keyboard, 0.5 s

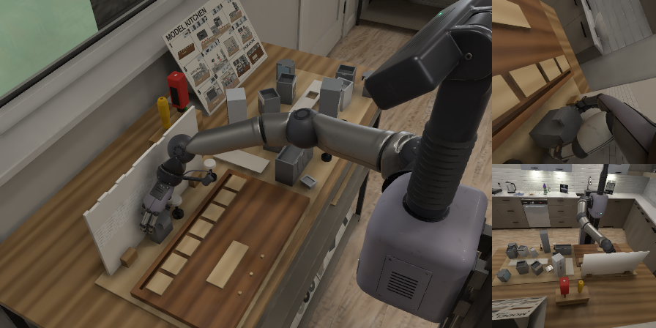R -257 919 766, -22 97 13, -50 0 -87, 65, tips 13 1 105, 20 78 105, 5 78 105, -8 34 56. Base. Camera 993, -3 69 72, 100 4 0

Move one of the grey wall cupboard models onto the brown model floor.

> x24 thumb 0 16 0 index 0 -9 0 middle 0 -9 -1 ring 0 0 -3
